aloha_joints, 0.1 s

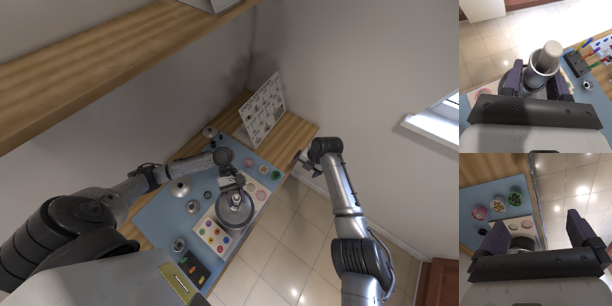R joints 58 5 -58 57 49 -93 41, 628 -45 1031, 0 0 -100, 0 -100 0, 94. L joints 13 32 -32 115 98 -90 109, 310 93 1070, -48 -75 -45, -84 54 0, 41. Torso joints 613. Base. Camera 209 41 1663, 36 30 -88, 64 -77 0
[0.231, 0.557, -0.550, 2.015, 1.703, -1.580, 1.901, 0.43, 1.017, 0.093, -1.019, 0.994, 0.849, -1.624, 0.722, 1.00, 0.613, 0.000, 0.000, 0.000]

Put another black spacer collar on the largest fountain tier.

[0.196, 0.545, -0.580, 1.923, 1.657, -1.557, 1.787, 0.33, 1.017, 0.093, -1.019, 0.993, 0.849, -1.623, 0.721, 1.00, 0.613, 0.000, 0.000, 0.000]
